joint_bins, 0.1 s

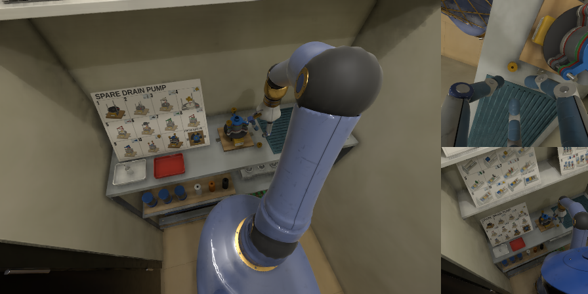R joints 25 16 8 110 -3 54 -10, 453 -129 122, 0 0 -100, 100 -10 0, 36, tips 0 -26 147, 22 12 146, -23 13 147. Torso joints 510. Base. Head -11 55. Camera 11 138 674, 57 -11 -81, -18 -98 0

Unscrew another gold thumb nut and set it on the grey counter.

121 125 122 124 130 135 168 64 128 128 128 128 128 128 128 128 128 128 128 128 128 128 128
